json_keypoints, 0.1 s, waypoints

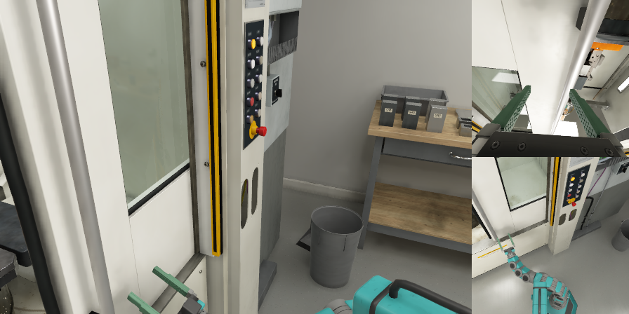R 291 575 1018, 65 63 43, -70 72 0, 80. Camera -374 619 1629, 85 -34 -41, -37 -93 0
{"arm": {"points": [213.2, 499.3, 966.2, 325.8, 538.7, 1017.7, 256.3, 610.6, 1017.6]}}

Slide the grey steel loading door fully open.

{"arm": {"points": [193.5, 522.7, 963.1, 308.2, 558.4, 1012.7, 241.4, 632.9, 1012.7]}}
